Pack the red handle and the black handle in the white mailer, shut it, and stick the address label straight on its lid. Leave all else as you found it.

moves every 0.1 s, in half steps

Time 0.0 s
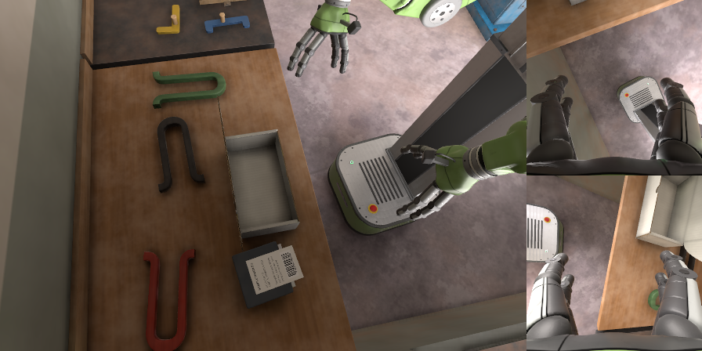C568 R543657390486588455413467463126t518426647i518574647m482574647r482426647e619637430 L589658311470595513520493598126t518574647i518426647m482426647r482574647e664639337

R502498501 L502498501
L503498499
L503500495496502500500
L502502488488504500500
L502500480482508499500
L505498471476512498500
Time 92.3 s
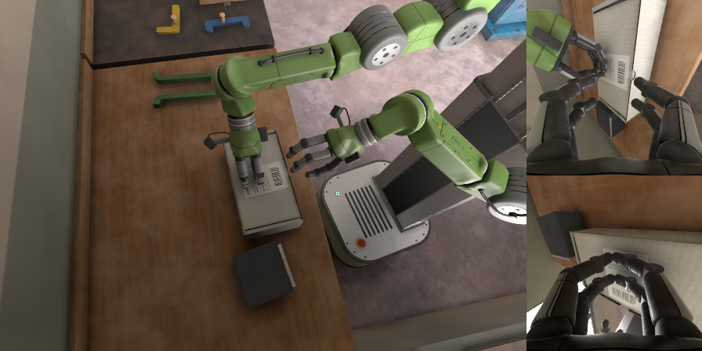C568 R500677319513583446481556581000t518492645i518503644m482505644r482494645e566619376 L531666324425563483561577515057t518537647i518464647m482463647r482537646e643650300

R531514508t500509495i500487493m500487493r500514493 L523472434502498485500m500494500
R543508511t500501499i500497499m500498499r500503499 L515472424503500483500e500494496
R551506513t500499500i500501501m500502501r500499501 L514470421503500483500e495494497
R554506513t500499500i500502501e546522513 L516470425502498485500e488490500
R550508503 L514476440501498487500e487490501
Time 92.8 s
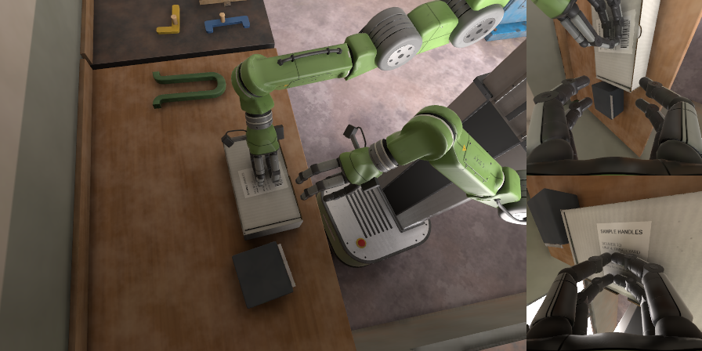C568 R510679321512583446480556581000t518490645i518503645m482506644r482492646e576623379 L536658305434574485571568518070t518543647i518457646m482458647r482543646e644647299

R542508493i500501500r500501499 L509484459501500491500
R527506477t500505497i500495497m500496497r500507496 L504492479500500496500
R511506464t500515492i500483489m500483489r500520487
R485504467t500517491i500479486m500480487r500523485
R464502478t500509496i500489494m500490495r500513493
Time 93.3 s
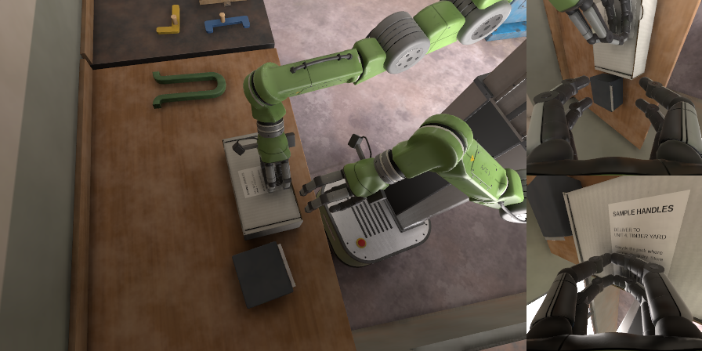C568 R515679316513583446480556581000t518491644i518502643m482504642r482494644e578623377 L537656299437576485574564518070t518543647i518457646m482458647r482543646e643646299

R454502483t500501500i500500501m500500501r500502500
R452502486t500498500i500504502m500504502r500499501
R455502496
R462504507
R471504527t500505498i500497498m500497499r500507497
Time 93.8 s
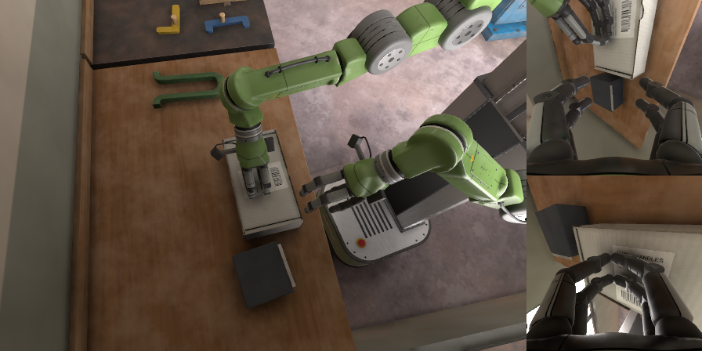C568 R503679313514583446481556581000t518488644i518503644m482505643r482492645e566619374 L537656299437576485574564518070t518543647i518457646m482458647r482543646e643646299

R481504545t500514493i500485490m500484491r500520488
R489504552t500522487i500474480m500474481r500530478
R493504552t500515492i500482488m500482488r500522486
R509504541t500507496i500492495m500491495r500513493
R529504530t500501500i500502501m500501501r500504499
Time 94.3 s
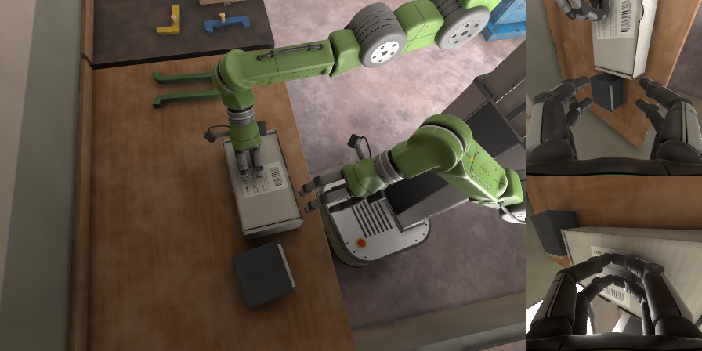C568 R499679324513583445481556580000t518491643i518501642m482503641r482493643e566619378 L537656299437576485574564518070t518543647i518457646m482458647r482543646e643646299

R544504521t500497501i500506503m500505503r500500501
R551504516r500500501
R554504515m500503502
R550500515t500510496i500489495m500490495r500514493e544514513
R531480515t500520490i500476485m500478485r500526483e525506509
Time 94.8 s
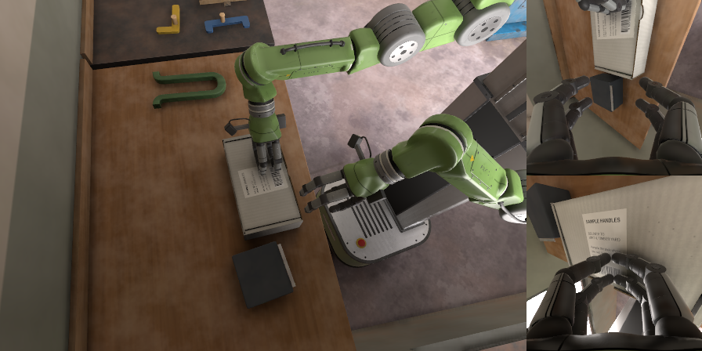C568 R512679329512583446480556581000t518490644i518504643m482506643r482493644e578623382 L537656299437576485574564518070t518543647i518457646m482458647r482543646e643646299

R508456517t500519490i500473481m500476483r500526481
R486440534t500510494i500486490m500486490r500515489
R475438555t500490500i500511501m500511501r500490500
R468436570t500475503i500530505m500529505r500472504
R468438570t500475503i500531505m500530505r500471505
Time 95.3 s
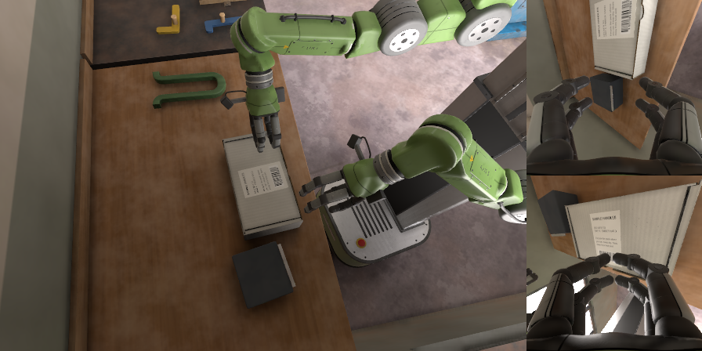C568 R508665340513583445481556580013t518482644i518511644m482514643r482486643e576616386 L537656299437576485574564518070t518543647i518457646m482458647r482543646e643646299

R474448559t500485502i500522503m500521503r500480503
R482462543t500497501i500508500m500507501r500493501
R491478522i500501500m500500501r500500501
Rt500502500i500499500m500498501r500502500
Rt500502500i500498500m500497500
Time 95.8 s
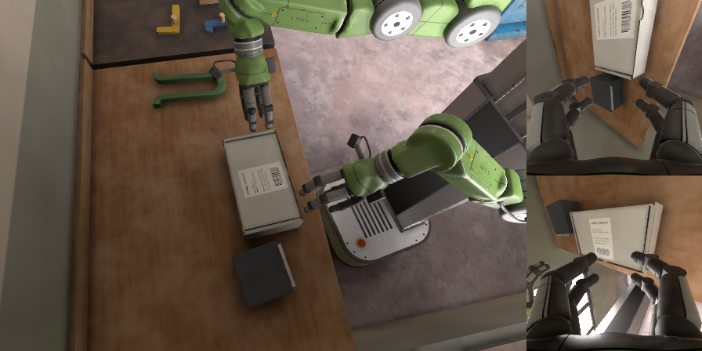C568 R503656350513583445481556580047t518468646i518532647m482533646r482468647e572611389 L537656299437576485574564518070t518543647i518457646m482458647r482543646e643646299

Rt500502500i500498500r500502500
Ri500498500m500498500r500502500
Rt500501500m500498500r500502500
Rt500501500
Ri500499500
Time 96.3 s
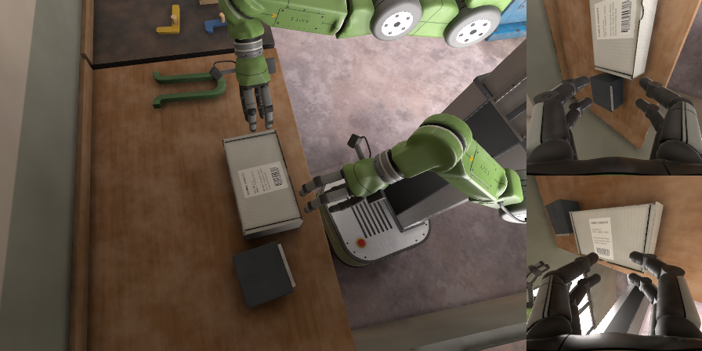C568 R503656350513583445481556580043t518470646i518530647m482530646r482470647e572611388 L537656299437576485574564518070t518543647i518457646m482458647r482543646e643646299

Rm500499500r500501500
hold
Rt500501500i500499500m500499500r500502500
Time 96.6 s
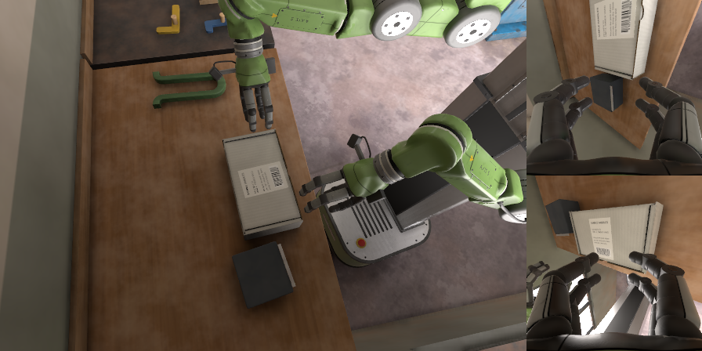C568 R503656349513583445481556580042t518471646i518529647m482529646r482471647e572611388 L537656299437576485574564518070t518543647i518457646m482458647r482543646e643646299

hold
Rr500501500
done
